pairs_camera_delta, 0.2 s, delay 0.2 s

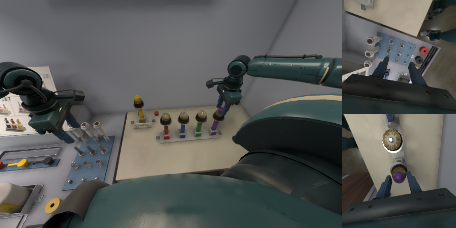R 236 -23 588, 0 68 73, -15 -73 67, 41. L -339 63 432, 0 68 74, 20 72 -66, 54. Base. Head -31 47. Camera 618, 0 -68 -73

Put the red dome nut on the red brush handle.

R: position x=-25 y=-37 z=-22 rotation rx=+0.1 ry=-3.6 rz=-5.7 | L: position x=+0 y=+0 z=+0 | base forward=+0 left=+0 turn_left=+0.0
